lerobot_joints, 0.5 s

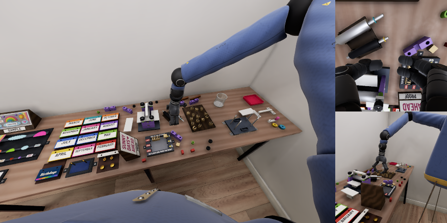R joints 110 10 -127 112 -47 7 -12, 635 74 109, -2 9 -100, -94 -35 -2, 33, tips 0 -31 159, 15 25 160, -15 25 160. Torso joints 814. Base. Camera 135 11 761, 66 12 -74, 18 -98 0
{"j1.pos": 110.1, "j2.pos": 9.7, "j3.pos": -127.4, "j4.pos": 112.0, "j5.pos": -46.6, "j6.pos": 6.7, "j7.pos": -11.8, "grip.pos": 22, "thumb_x.pos": 0.0, "thumb_y.pos": -30.7, "thumb_z.pos": 158.7, "index_x.pos": 15.2, "index_y.pos": 25.1, "index_z.pos": 160.2, "middle_x.pos": -15.2, "middle_y.pos": 25.0, "middle_z.pos": 160.3, "t1.pos": 814.4, "forward.pos": 0.0, "left.pos": 0.0, "turn_left.pos": 0.0}

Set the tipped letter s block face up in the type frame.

{"j1.pos": 105.1, "j2.pos": 8.0, "j3.pos": -127.0, "j4.pos": 118.2, "j5.pos": -45.6, "j6.pos": -1.1, "j7.pos": -24.9, "grip.pos": 19, "thumb_x.pos": 0.0, "thumb_y.pos": -26.2, "thumb_z.pos": 158.4, "index_x.pos": 15.2, "index_y.pos": 24.3, "index_z.pos": 160.5, "middle_x.pos": -15.2, "middle_y.pos": 24.4, "middle_z.pos": 160.6, "t1.pos": 813.7, "forward.pos": 0.0, "left.pos": -0.1, "turn_left.pos": 0.0}
